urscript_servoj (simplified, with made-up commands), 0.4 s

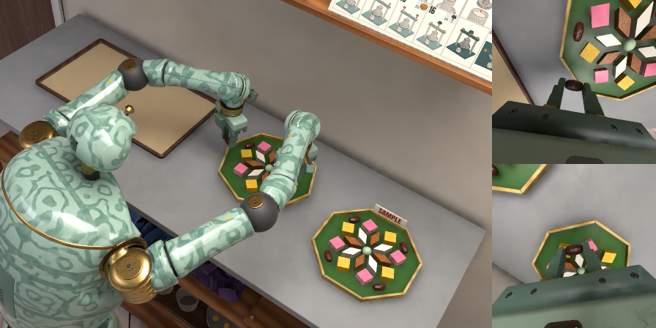R joints 126 15 -99 51 -115 117 92, 698 -155 93, 0 0 -100, -99 12 0, 33. L joints 126 13 -94 68 143 -117 87, 637 67 94, 0 1 -100, -12 -99 -1, 33. Torso joints 121. Base. Camera -153 -899 1377, 45 50 -74, 80 -60 8
right: servoj([2.1918, 0.2644, -1.7307, 0.8834, -2.0072, 2.0430, 1.6127])
right: rq_move(179)
left: servoj([2.1953, 0.2241, -1.6478, 1.1802, 2.4898, -2.0364, 1.5192])
left: rq_move(178)
set_torso([0.121])
set_base([0.000, 0.000, 0.0000])

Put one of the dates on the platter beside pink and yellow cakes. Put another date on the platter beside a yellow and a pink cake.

right: servoj([2.1669, 0.2732, -1.7248, 0.8973, -2.0110, 2.0167, 1.6322])
right: rq_move(184)
left: servoj([2.1946, 0.2223, -1.6478, 1.1770, 2.4898, -2.0370, 1.5180])
left: rq_move(183)
set_base([0.000, 0.000, -0.0005])
